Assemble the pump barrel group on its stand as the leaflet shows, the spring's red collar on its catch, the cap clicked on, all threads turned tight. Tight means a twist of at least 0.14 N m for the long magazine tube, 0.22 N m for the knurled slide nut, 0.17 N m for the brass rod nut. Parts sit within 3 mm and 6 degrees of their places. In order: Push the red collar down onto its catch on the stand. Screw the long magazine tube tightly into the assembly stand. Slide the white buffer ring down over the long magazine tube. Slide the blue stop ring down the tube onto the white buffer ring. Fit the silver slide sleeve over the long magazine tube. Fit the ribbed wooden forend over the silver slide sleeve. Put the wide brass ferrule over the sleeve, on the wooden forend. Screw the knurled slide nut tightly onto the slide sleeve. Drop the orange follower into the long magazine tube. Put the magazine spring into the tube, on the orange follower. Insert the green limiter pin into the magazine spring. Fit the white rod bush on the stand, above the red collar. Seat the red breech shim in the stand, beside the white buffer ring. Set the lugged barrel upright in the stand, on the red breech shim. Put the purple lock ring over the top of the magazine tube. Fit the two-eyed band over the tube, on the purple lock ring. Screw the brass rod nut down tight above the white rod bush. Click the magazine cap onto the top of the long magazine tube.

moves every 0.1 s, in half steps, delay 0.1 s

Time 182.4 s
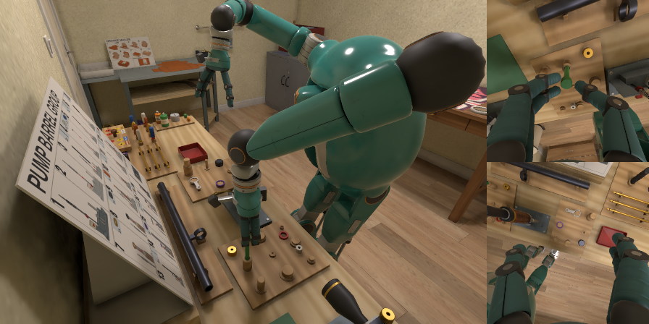C532 R478568464483597481425500566126t500424646i512574647m488574647e502510549 L505617360502600500484501599021t500519645i512482647m488481647e561518336

hold
Lt500496500i500505500m500505500
Li500506500
Lt500496501m500506500
Lt500496501i500505500m500505500
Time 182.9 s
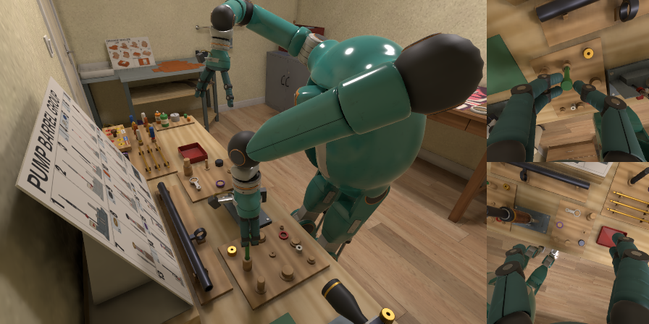C532 R478568464483597481425500566126t500424646i512574647m488574647e502510549 L505618360502600500484501599014t500516645i512486647m488485647e561518336

Lt500498499i500503499m500502499
Lt500494497i500506498m500504498
Lt500491495i500508496m500507497
hold
Lt500491496
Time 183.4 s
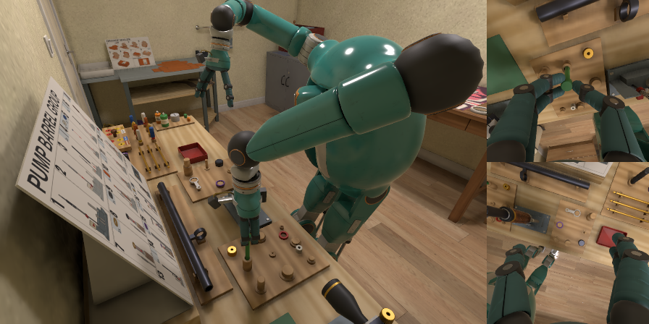C532 R478568464483597481425500566126t500424646i512574647m488574647e502510549 L505618360502600500484501599009t500514645i512488646m488488646e561518336

Lt500490496i500508497m500507497
hold
Rt500505500i500496500m500496500 L500496500i500509497
Rt500513500i500488500m500488500 L500478500t500489496m500507497
L500456500m500508497e515478501
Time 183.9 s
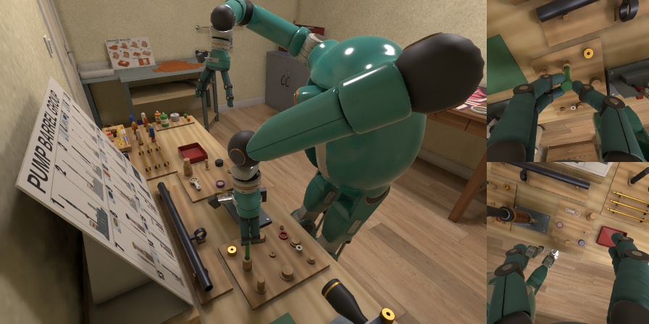C532 R478568464483597481425500566122t500430646i512569647m488569647e502510549 L505616360502600500484501599008t500514645i512488646m488489646e562517336

Rt500509499i500489499m500490499 L500440500e521470502
Rt500506499i500489499m500490499 L502434502t500489495i500510496
Rt500506500i500489500m500489500 L500430502
Rt500506500i500488500m500488500 L499428504t500488495
Rt500507500i500487497m500488498 L497422513m500509497
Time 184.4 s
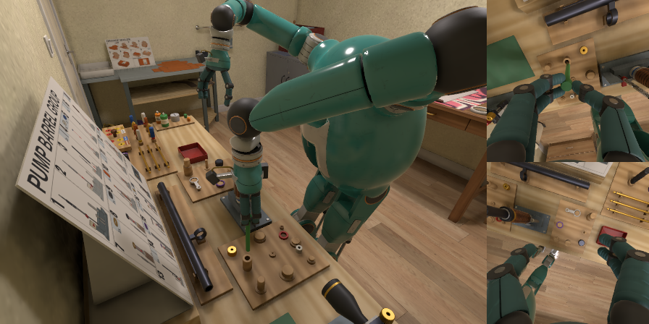C532 R478568464484597481425500566092t500443646i512551647m488552647e502510549 L505598361501600500484500599008t500513645i512488646m488489646e568510336

Rt500507500i500488494m500488495 L495418524i500511496
Rt500508499i500487487m500487488 L493416534e501466516
Rt500508499i500488487m500487486 L489420543t500487494m500510496e492464522
Rt500509495i500496493m500496493 L486420552i500511495e485466526
Rt500510492i500497496m500497495 L488422558e482464530
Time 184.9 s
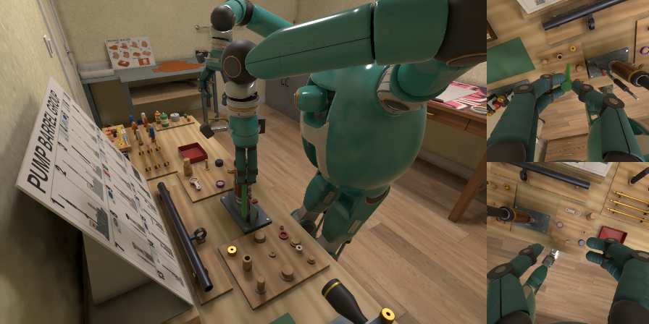C532 R478568464483597481425500566060t500455644i512532633m488532633e502510549 L502575371501600500485500599008t500513645i512488646m488489646e568502340

Rt500510489m500498498 L488424560
Rt500511491i500500499m500500499 L488426562
Rt500509499i500496498m500496499 L491432565
Rt500499499i500499499m500499499 L494436569
Rt500500496 L497442572
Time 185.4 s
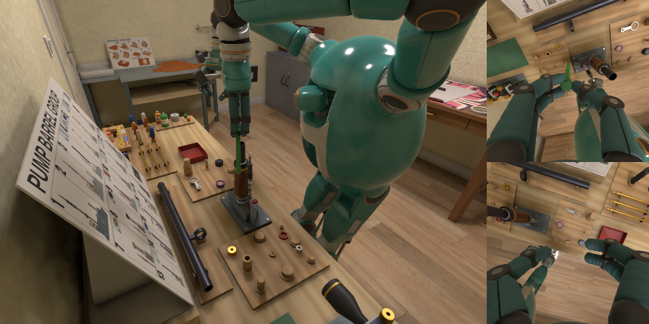C532 R478568464484597481425500566044t500468635i512529630m488530631e502510549 L499556388501600500484501599008t500513645i512488646m488489646e562493350

Rt500500496i500499500m500500499 L499452574e479468545
Rt500504499i500496499m500496499 L503478575e480472543
Rt500499500i500501500m500501500 L508498576
Rt500500498 L509510574500500500500
Rt500499498 L510510565
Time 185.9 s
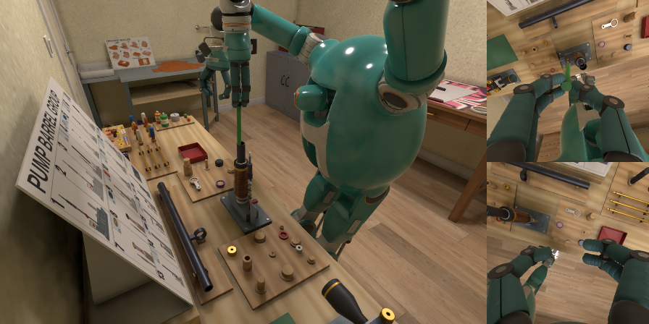C532 R478568464484597481425500566044t500468631i512529630m488529630e502510549 L500550408501600499484501599008t500513645i512488646m488489646e556487361

L509510551
L507510535
L504512520
L502514510
L501512504
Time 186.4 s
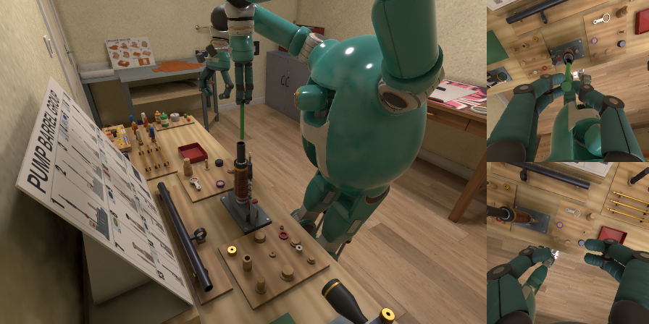C532 R478568464483597481425500566045t500468630i512530630m488531630e502510549 L502553417501600499484501599008t500513645i512488646m488489646e553486365

hold
L500502500
hold
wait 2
L495502495
L492504491
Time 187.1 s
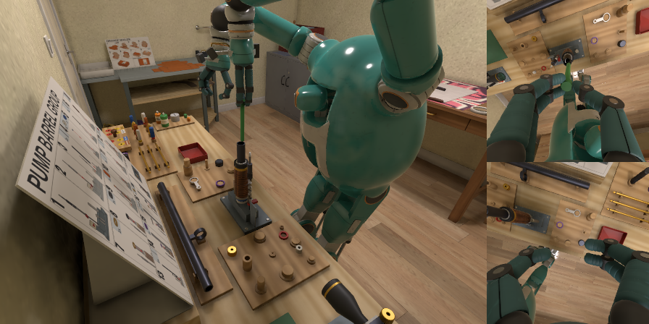C532 R478568464483597481425500566045t500468630i512530630m488531630e502510549 L502554417501600499484501599008t500513645i512488646m488489646e552487365

L494508493
L498510498
L500520502e498500500
L500532502e495502503
L498548502
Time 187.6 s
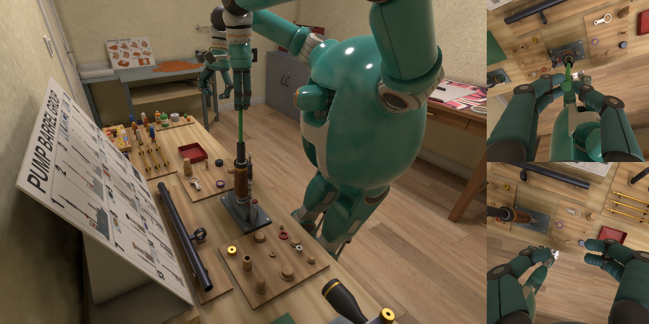C532 R478568464484597481425500566045t500468630i512530630m488531630e502510549 L501558416501600499484501599008t500513645i512488646m488489646e551488365

L498562502
L498568502
L498566500
L498556500
L500544500e488510502
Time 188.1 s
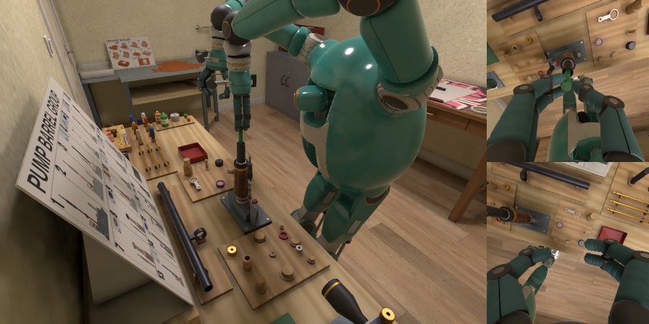C532 R478568464483597481425500566045t500468630i512530630m488531630e502510549 L500575417501600499484501599008t500513645i512488646m488489646e546493364

L500530500
L500520502
L500512502
hold
L500502498
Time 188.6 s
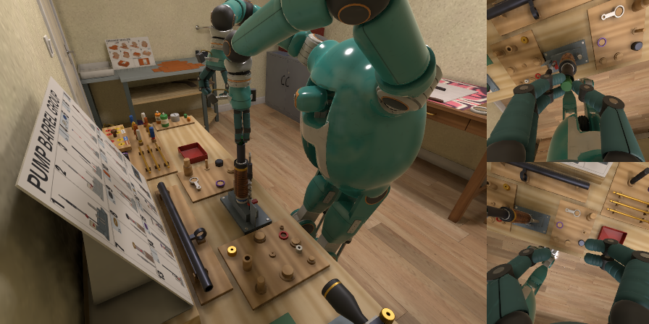C532 R478568464483597481425500566045t500468630i512530630m488531630e502510549 L500581417501600499484501599008t500513645i512488646m488489646e544494365

hold
L500500500
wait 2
L500504500
L500510500t500490496i500509497m500508497
Lt500497499i500503499m500503499
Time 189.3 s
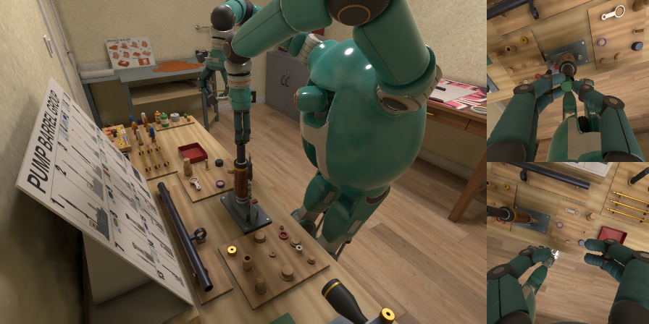C532 R478568464483597481425500566045t500468630i512530630m488531630e502510549 L500582417501600499484501599008t500513645i512488646m488489646e544495365

Lt500501500i500499500m500499500
Lt500502500i500498500m500498500
Lt500502499i500496500m500496500
Lt500503499i500495500m500495500
Lt500506500i500491501m500490501
